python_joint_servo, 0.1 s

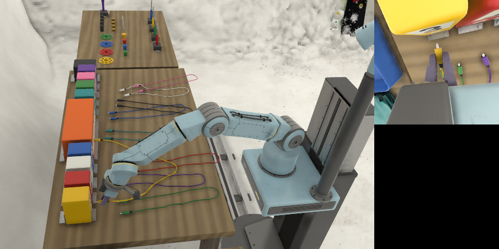R joints -17 60 -5 59 -14 43 6, 792 165 80, 42 0 -91, -1 -100 0, 11. Torso joints 539. Base. Camera 719 1063 1138, -18 -77 -62, -98 17 7
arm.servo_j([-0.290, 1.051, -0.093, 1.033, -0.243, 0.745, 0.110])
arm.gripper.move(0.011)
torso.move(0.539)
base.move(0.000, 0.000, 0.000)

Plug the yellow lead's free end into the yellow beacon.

arm.servo_j([-0.284, 1.108, -0.091, 0.983, -0.239, 0.735, 0.113])
arm.gripper.move(0.000)
